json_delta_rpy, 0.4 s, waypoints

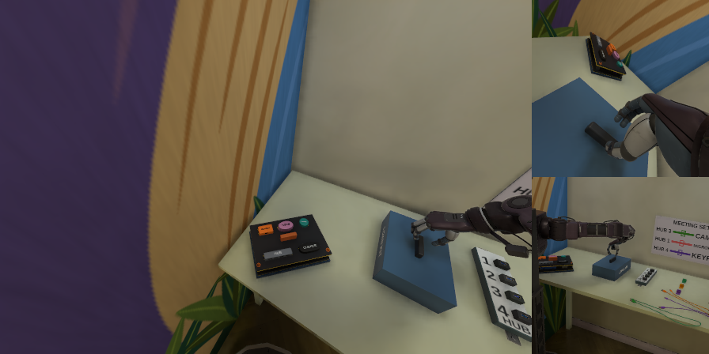R 533 -356 910, 0 0 -100, 29 96 0, 31, tips 13 17 104, 20 61 105, 5 61 105, -8 33 56, -18 33 50. Base. Camera 133 20 1393, 73 21 -65, 28 -96 0

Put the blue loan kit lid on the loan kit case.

{"arm": {"position": {"x": 1.1, "y": -2.7, "z": 0.4}, "rotation": {"roll": -0.1, "pitch": 0.0, "yaw": 0.0}, "thumb": {"thumb_x": 0.1, "thumb_y": -0.3, "thumb_z": 0.0}, "index": {"index_x": 0.3, "index_y": -0.2, "index_z": 0.0}, "middle": {"middle_x": 0.0, "middle_y": -0.2, "middle_z": 0.0}, "ring": {"ring_x": 0.0, "ring_y": 0.0, "ring_z": 0.1}, "little": {"little_x": 0.0, "little_y": 0.4, "little_z": -0.5}}, "base": {"forward": 0.1, "left": 0.0, "turn_left": 0.0}}
